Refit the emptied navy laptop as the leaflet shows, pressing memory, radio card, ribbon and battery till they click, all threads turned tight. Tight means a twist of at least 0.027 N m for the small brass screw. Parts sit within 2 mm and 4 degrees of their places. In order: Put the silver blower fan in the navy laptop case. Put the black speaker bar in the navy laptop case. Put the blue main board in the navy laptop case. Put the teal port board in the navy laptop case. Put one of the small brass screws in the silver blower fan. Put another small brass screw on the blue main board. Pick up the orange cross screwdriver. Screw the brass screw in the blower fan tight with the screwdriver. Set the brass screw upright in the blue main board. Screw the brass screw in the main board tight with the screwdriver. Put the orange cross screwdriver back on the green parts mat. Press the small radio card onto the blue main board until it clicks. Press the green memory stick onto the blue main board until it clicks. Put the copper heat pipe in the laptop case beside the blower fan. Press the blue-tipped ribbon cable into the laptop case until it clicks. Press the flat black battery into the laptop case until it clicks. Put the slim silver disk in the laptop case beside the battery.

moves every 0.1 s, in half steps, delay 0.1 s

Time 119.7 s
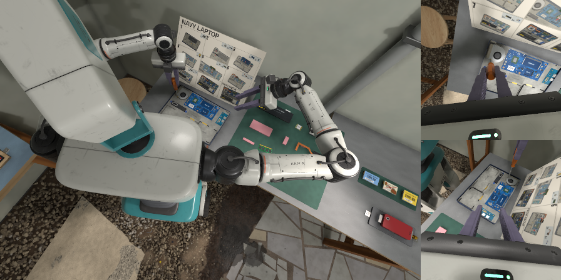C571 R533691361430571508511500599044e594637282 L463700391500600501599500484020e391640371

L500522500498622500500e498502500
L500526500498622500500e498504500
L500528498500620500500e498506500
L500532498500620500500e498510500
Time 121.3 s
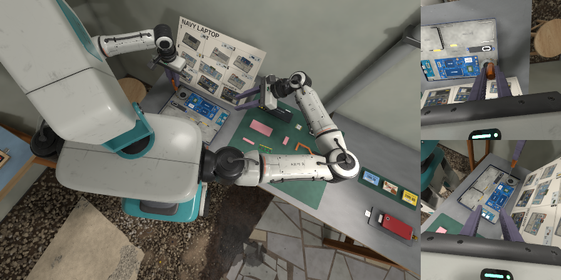C571 R533691361430571508511500599044e594637282 L463700390500600500417500555020e391637372

L498538500498508500500
hold
hold
L498518500
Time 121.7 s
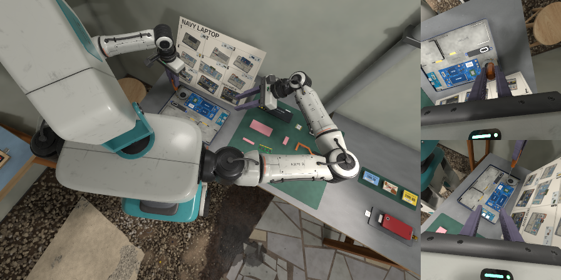C571 R533691361430571508511500599044e594637282 L463700390500600500423500564020e391637372

L498500500498494500500
L498488498498460500500
L502478496500422500500
L506476494502402500500e506484500
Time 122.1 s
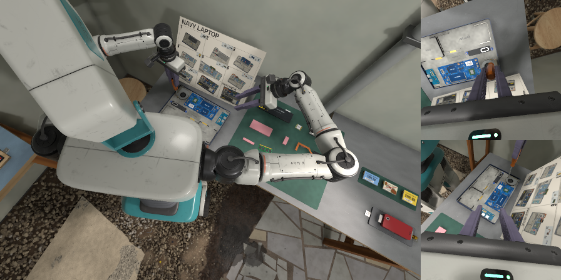C571 R533691361430571508511500599044e594637282 L463699390500600499416500554020e390637372

L512480493500398500500e510486501
L519486487500396500500e516490501
L523490483500396500500e520494501
L527492480500396500500e522492499
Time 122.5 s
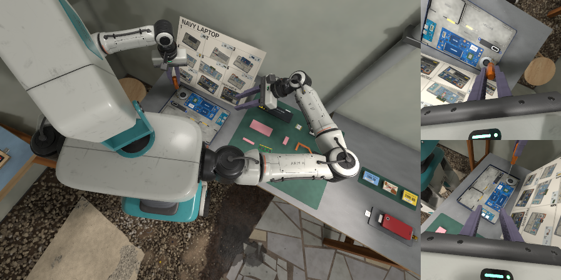C571 R533691361430571508511500599044e594636282 L465694388500600500402500481020e392634372

Re500506498 L529496476500396500500e526494499
L531498476500396500500e526494499
L533498476500396500500
L533500476498396500500
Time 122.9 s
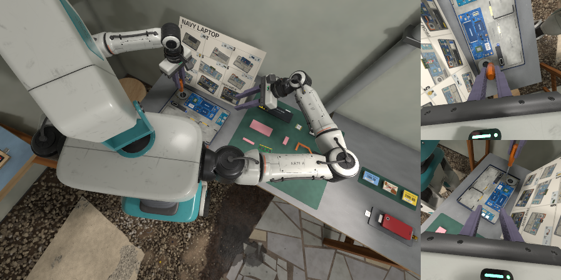C571 R533690361430571508511500599044e594637282 L472693383500600501444501417020e398632372

L533498476498396498500
L529498476500396500500
L527498478500396500500e524494497
L527498482500394500500e524490495
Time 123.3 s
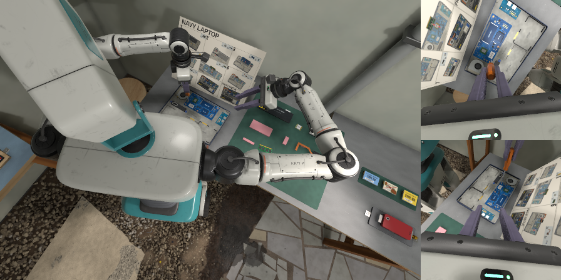C571 R533691361430571508511500599044e594637282 L479693378500600500520500402020e405632371

Re500504498 L525502481500394500500e524494495
L523500483500396500500e522498495
Re500494500 L521498485500396498500e518496497
L519502485500396500500e516500497
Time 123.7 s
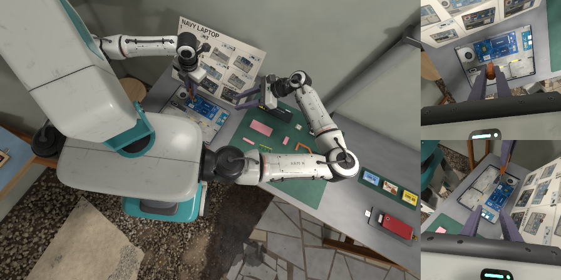C571 R533691361430571508511500599044e594637282 L485693374500600500589501454020e411631370

L517502487500396500500e514496497
L513508489500396500500e514498497
L510508493500396498500
L508508494500400498500
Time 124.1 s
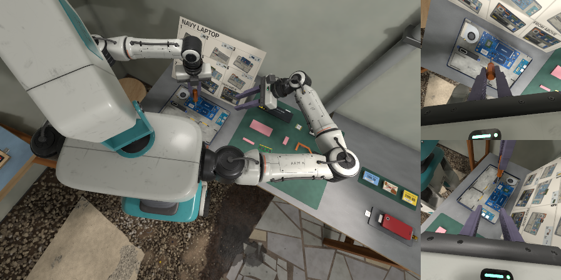C571 R533691361430571508511500599044e594637282 L488693371499600500598501521020e414630370

L504510496498410500500
L502508498500444500500
L500502500500480500500
hold
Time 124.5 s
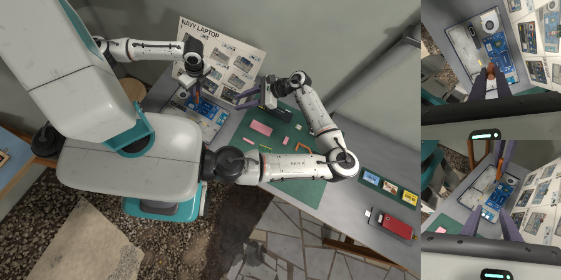C571 R533691361430571508511500599044e594637282 L489695370500600500567500574020e414631369

hold
L500510500
L500520500502502500500
L500520502
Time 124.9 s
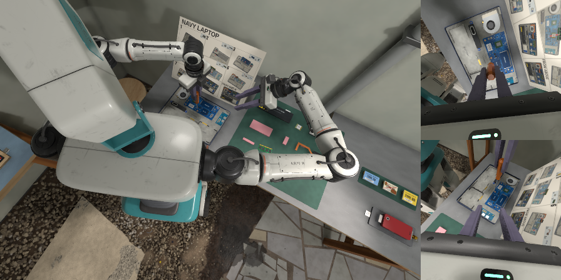C571 R533691361430571508511500599044e594637282 L489696370500600500566500575020e414632370

L498514502500500500500
L498510502
L498508502
L500508502
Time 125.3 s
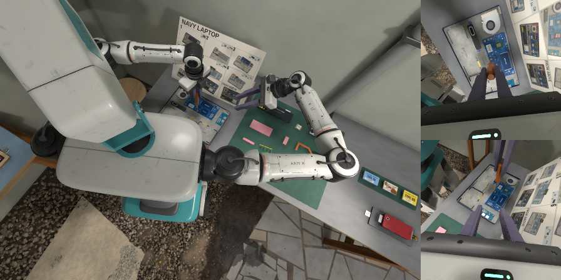C571 R533691361430571508511500599044e594637282 L489699371500600500566500575020e414634370

L500506500
hold
hold
L500504500
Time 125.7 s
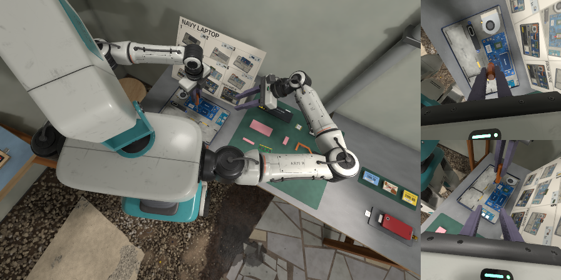C571 R533691361430571508511500599044e594637282 L489700371500600501566500575020e414634370

L500506500
hold
hold
L500508500500550500500e502500500
L500508500500600500500e502498500
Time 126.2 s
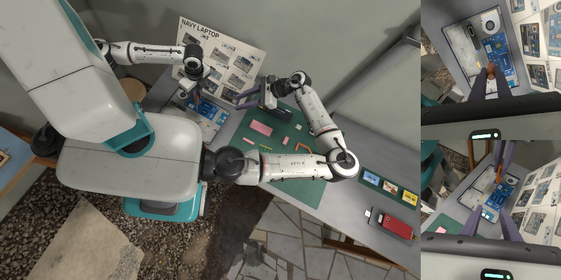C571 R533691361430571508511500599044e594636282 L489700371500600501577500564020e414634370

L502508500500618500500e500502500
L502508502500618500500e502506500
L502508500500620500500e502506500
L504508500500620500500e500506500
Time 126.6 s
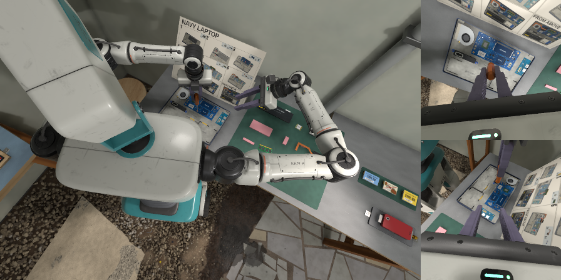C571 R533691361430571508511500599044e594636282 L489700371500600500600500493020e414634370

L504508500500620500500e500506500
L502508498500620500500e500506500
L502508498500620500500e498506500
L500508498500620500500e500504500
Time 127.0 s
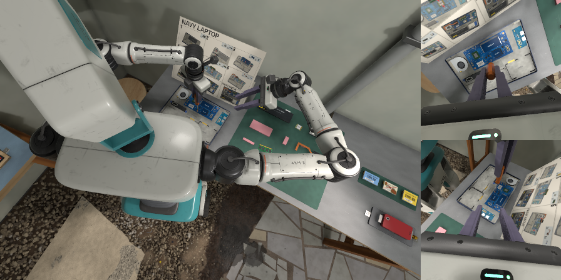C571 R533691361430571508511500599044e594636282 L490700371501600501556500417020e414634370

L500508498500620500500e502504500
L500508496500620502500e500506500
L500508496500620502500e502506500
L498508496498620500500e500506502
